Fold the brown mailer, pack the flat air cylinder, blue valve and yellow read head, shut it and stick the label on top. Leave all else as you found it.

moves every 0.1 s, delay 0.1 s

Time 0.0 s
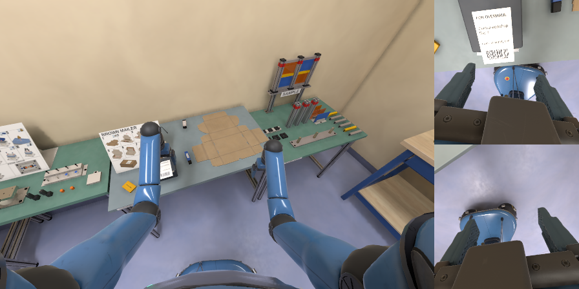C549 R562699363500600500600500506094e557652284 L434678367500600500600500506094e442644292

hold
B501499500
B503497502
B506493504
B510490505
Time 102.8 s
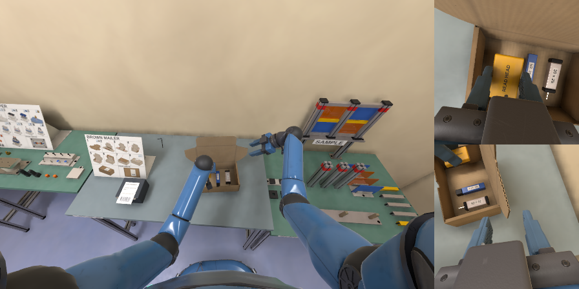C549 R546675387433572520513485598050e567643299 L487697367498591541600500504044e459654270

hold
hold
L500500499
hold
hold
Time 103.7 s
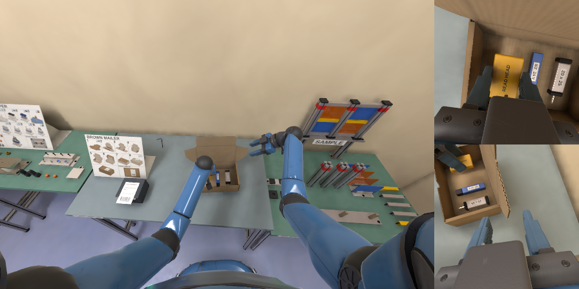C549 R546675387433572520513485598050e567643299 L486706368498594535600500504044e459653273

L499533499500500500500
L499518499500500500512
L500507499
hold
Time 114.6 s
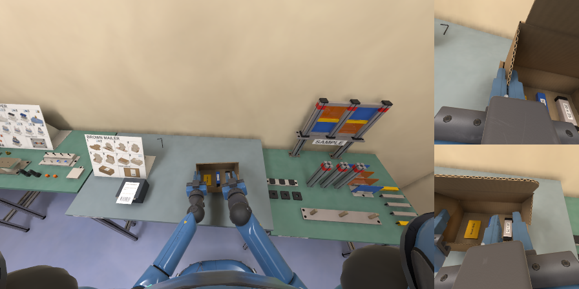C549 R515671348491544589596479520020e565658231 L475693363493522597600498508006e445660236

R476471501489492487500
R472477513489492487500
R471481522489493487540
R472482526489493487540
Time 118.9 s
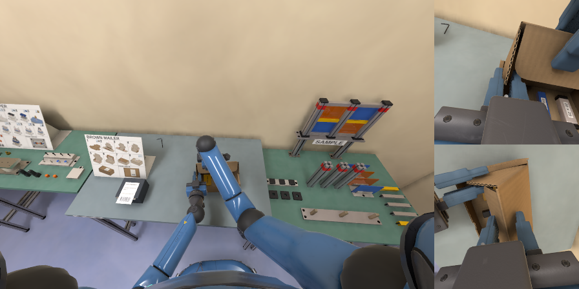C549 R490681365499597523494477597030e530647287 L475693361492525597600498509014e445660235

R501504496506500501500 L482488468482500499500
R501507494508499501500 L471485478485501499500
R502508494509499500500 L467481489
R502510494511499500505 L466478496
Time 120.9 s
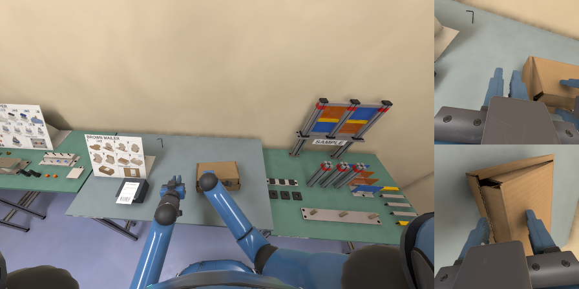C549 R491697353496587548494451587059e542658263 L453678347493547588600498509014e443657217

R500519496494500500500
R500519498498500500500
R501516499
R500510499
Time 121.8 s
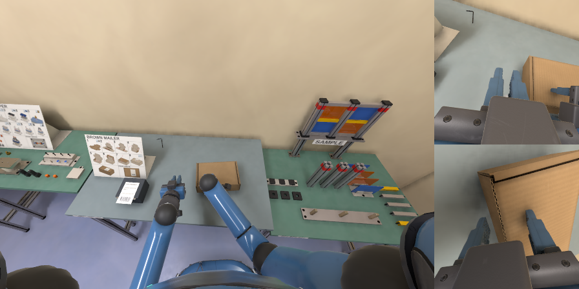C549 R491707352497591542493458591059e541657264 L453678347493547588600498509014e443657217

R501486496 L488502500498497490500
R500475495 L481502500497495485500
R500472493 L480502499497495483500
R502478496498503501460 L480502500498495483500
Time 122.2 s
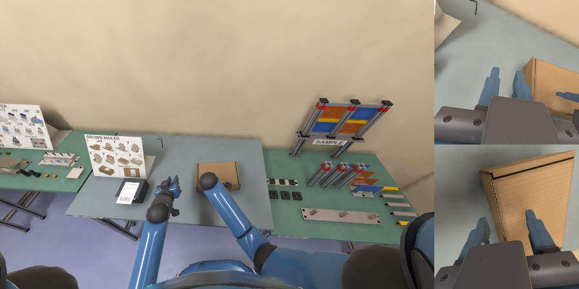C549 R491699349497591541493459591058e542658263 L448679347497551586597482514031e446657216

R507489504495509504460 L479502501498495483500
R510497510492513507460 L478502502497495483500
R510500511491514508460 L477502502497495483500
R510499511491514507460 L477503502497495484500
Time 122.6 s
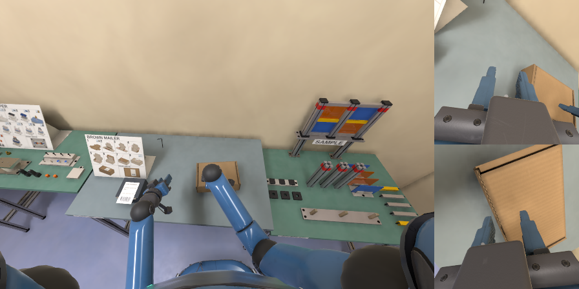C549 R494695352495594533510467594034e541657267 L438680347505554584588457522034e451658219

R511499510491514507500 L476502501497495484500
R510499510492514507500 L474502498498495483500
R510499510492514507500 L472502495498495483500
R510498511492514508500 L471503491497495484500
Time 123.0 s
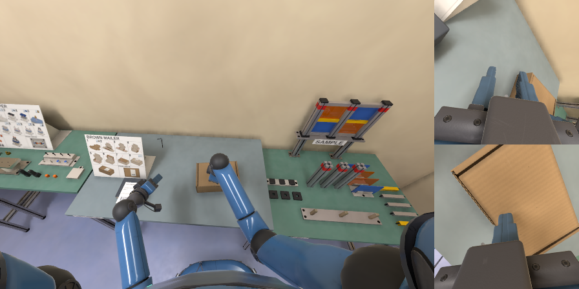C549 R499695356491597522533482593000e540655273 L427681347513554583572437530034e454659226

R511499511492514508500 L469503487497495484500
R511499510492514507500 L468505482497495483500
R511499510491514507500 L466505478497494483500
R510499510491513507500 L465506474498494484500
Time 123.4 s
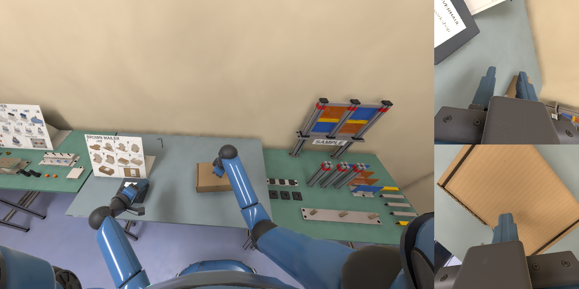C549 R503694361483598512554499584000e541653279 L413682340521553582551422538034e454659232

R510499510492513507500 L464507472498494484500
R510499510492514507500 L463507472497494484500
R510499510492514508500 L462507472497495483500
R510499510492514508500 L462507473497495483500
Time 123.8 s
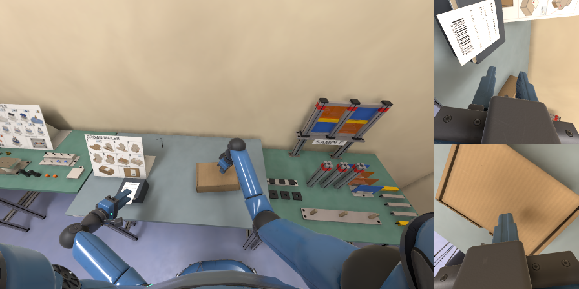C549 R508694366474596504570516570000e543650286 L396685327527549583526414543034e451660238

R511499511492514507500 L462507475497494484500
R511499511492514507500 L469506480498495487500
R510499510492514507500 L485503490499498493500
R510498510492514507500
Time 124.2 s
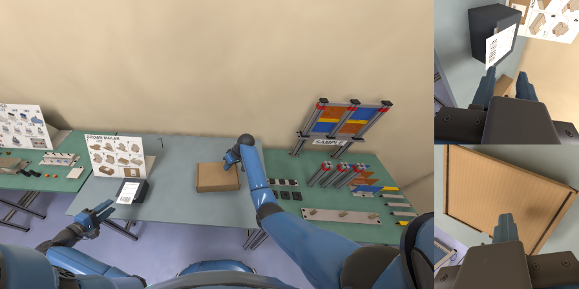C549 R513694370463593498580533550000e547647292 L382688317531545584503411546034e441660242

R512499510491514508500 L501500501
R512499510491514508500
R511499510492514507500
R510499510492514507500
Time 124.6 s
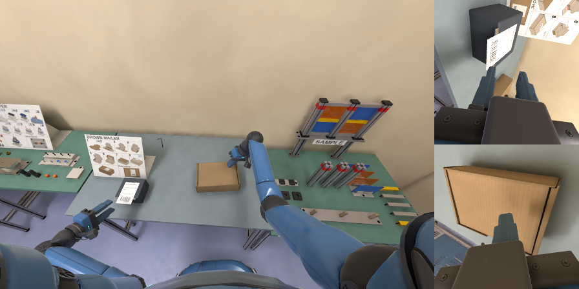C549 R517693375452587495584548527000e550644297 L382688317532545584503412547034e439660243

R510499510492514507500
R508499509494511506500
R504499504497505503500
hold
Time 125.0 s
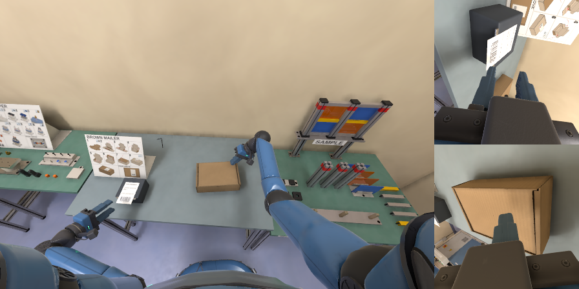C549 R521693379443582496582557506000e555642301 L382688317531545584503412547034e439660243

hold
hold
hold
hold
R500500499
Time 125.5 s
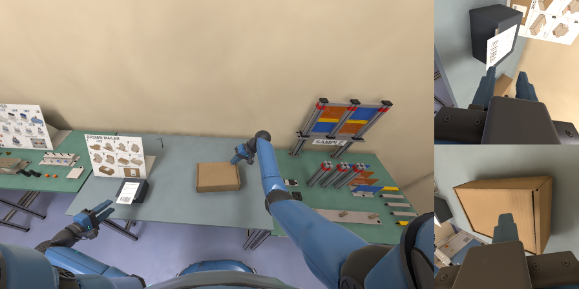C549 R521693379443582496582557506000e555641302 L382688317531545584503412547034e439660243

hold
hold
R499500500
hold
L500501500
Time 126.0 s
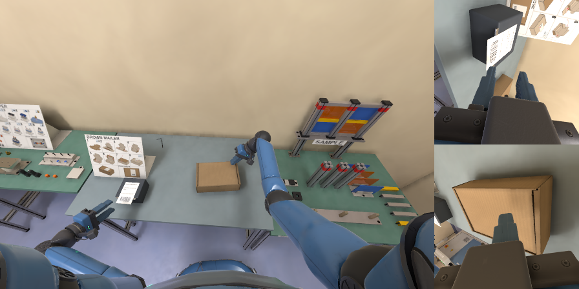C549 R521693379443582496582557506000e555642301 L382688317531545584503412547034e439660243

L502513503
L505526506500499500500
L507531507
L507530508
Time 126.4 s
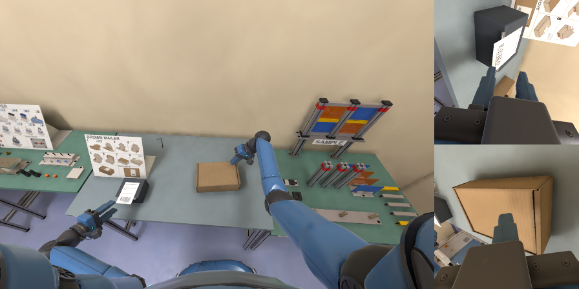C549 R521693379443582496582557506000e555641301 L383694319531545584503412547034e440660243

L504519511
L503506515
L503501516
L503500516499500500486
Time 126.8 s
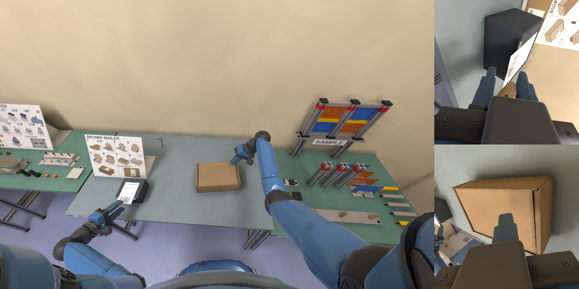C549 R521693379443582496582557506000e555641301 L385702324531545584503411546034e439660244

L502496510
L500493503500500500466
L500493500
L500495499
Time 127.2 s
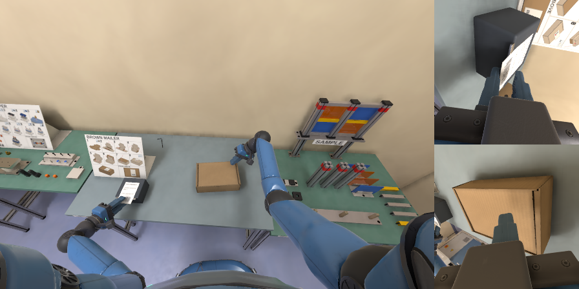C549 R521693379443582496582557506000e555641301 L386701328531546583503412547016e438660244

hold
hold
hold
L500487489
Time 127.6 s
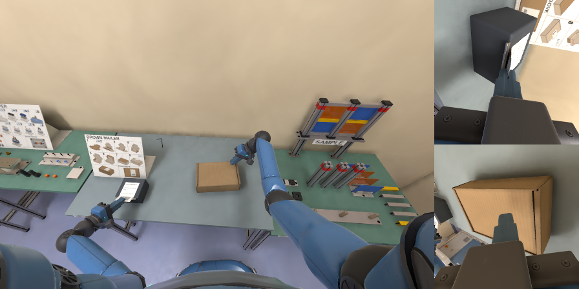C549 R521693379443582496582557506000e555641301 L386700328531545584503412547000e438660244

L499474478
L497470474
L495470476
L494471477500500500500
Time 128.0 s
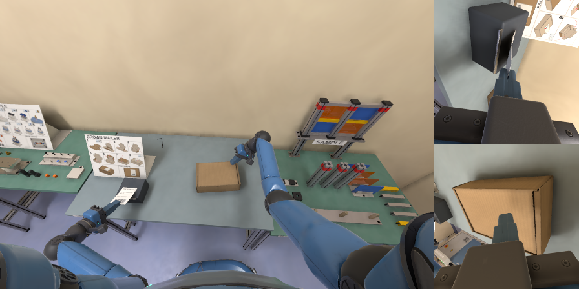C549 R521693379443582496582557506000e555641301 L385691321531546584503412547000e441660242

L496473482
L511482502
L529491523
L538496532
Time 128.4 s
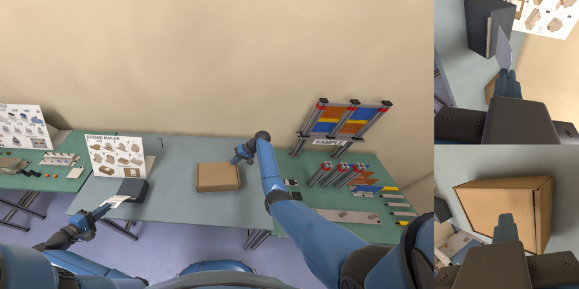C549 R521693379443582496582557506000e555641301 L386680316530546584503412547000e444660241

L540496532500501500500
L540497530
L540498529
L540499528
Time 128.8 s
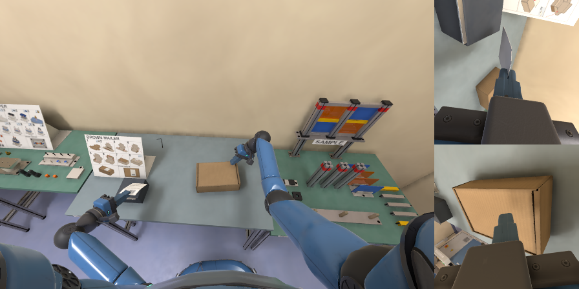C549 R521693379443582496582557506000e554641301 L403679330531546583503412548000e451660237

L541499527
L544500525
L545500523500499500500
L546501519
